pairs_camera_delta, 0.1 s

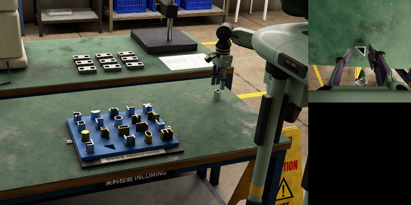R 298 -88 1960, -4 90 43, -39 -42 82, 48. Base. Camera 851, 4 -90 -44

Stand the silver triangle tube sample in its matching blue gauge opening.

position x=+0 y=+6 z=+5 rotation rx=+0.3 ry=+0.0 rz=-0.1 | base forward=+0 left=+0 turn_left=+0.0
